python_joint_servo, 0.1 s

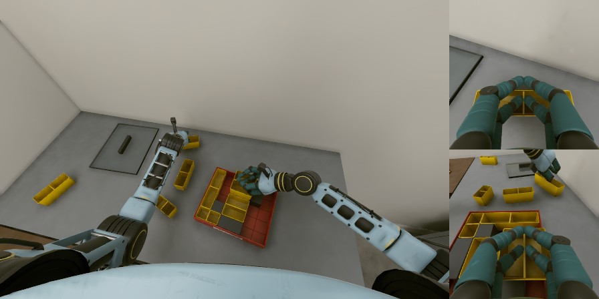R joints 8 45 -45 108 78 -36 40, 399 -49 106, 25 78 -57, 95 -31 -1, 0, tips 19 -6 130, 19 7 130, -19 8 132, -19 -7 132. L joints 15 3 -10 74 -15 -47 120, 625 234 61, 70 15 -70, 21 -98 0, 0, tips 19 6 132, 19 -7 132, -19 -9 132, -19 7 132. Torso joints 878. Base. Head 3 56. Camera 124 3 707, 56 3 -83, 5 -100 0
right.servo_j([0.145, 0.791, -0.786, 1.886, 1.355, -0.632, 0.694])
right.gripper.move(0.000)
right.move_thumb(0.019, -0.006, 0.130)
right.move_index(0.019, 0.007, 0.130)
right.move_middle(-0.019, 0.008, 0.132)
right.move_ring(-0.019, -0.007, 0.132)
left.servo_j([0.267, 0.057, -0.181, 1.293, -0.264, -0.812, 2.088])
left.gripper.move(0.000)
left.move_thumb(0.019, 0.006, 0.132)
left.move_index(0.019, -0.007, 0.132)
left.move_middle(-0.019, -0.009, 0.132)
left.move_ring(-0.019, 0.007, 0.132)
torso.move(0.878)
base.move(0.000, 0.000, 0.000)
head.move(0.052, 0.970)

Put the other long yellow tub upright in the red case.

right.servo_j([0.142, 0.784, -0.790, 1.872, 1.359, -0.625, 0.678])
right.move_thumb(0.019, -0.004, 0.130)
right.move_index(0.019, 0.004, 0.129)
right.move_middle(-0.019, 0.001, 0.129)
right.move_ring(-0.019, 0.000, 0.129)
left.servo_j([0.265, 0.074, -0.194, 1.349, -0.241, -0.863, 2.082])
left.move_thumb(0.019, 0.002, 0.129)
left.move_index(0.019, 0.000, 0.128)
left.move_middle(-0.019, -0.001, 0.128)
left.move_ring(-0.019, -0.003, 0.127)
head.move(0.051, 0.969)
